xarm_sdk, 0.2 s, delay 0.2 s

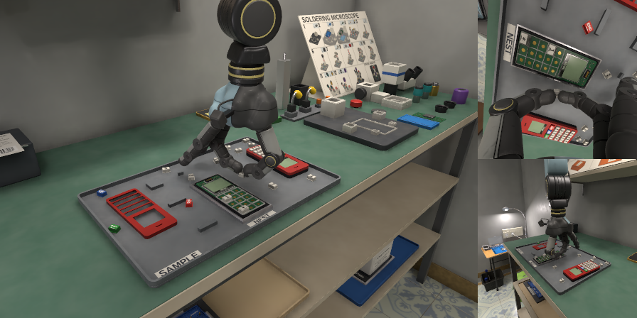R 431 -415 31, 3 -1 -100, 100 -6 3, 3, tips 0 -15 158, 30 117 164, 0 11 160, -30 119 161. Camera 170 102 345, 41 -80 -44, -89 -46 0
arm.set_servo_cartesian([430.8, -415.3, 30.7, 178.2, 0.2, 86.7])
arm.set_gripper_position(16)
arm.move_thumb(0.0, -15.2, 157.8)
arm.move_index(30.3, 116.6, 163.9)
arm.move_middle(0.0, 11.0, 160.0)
arm.move_ring(-30.3, 118.6, 161.5)

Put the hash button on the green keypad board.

arm.set_servo_cartesian([419.0, -403.7, 42.6, 178.0, 0.0, 49.0])
arm.set_gripper_position(1)
arm.move_thumb(0.0, -14.4, 157.2)
arm.move_index(30.3, 120.8, 160.2)
arm.move_middle(0.0, 9.7, 158.9)
arm.move_ring(-30.3, 118.1, 161.9)
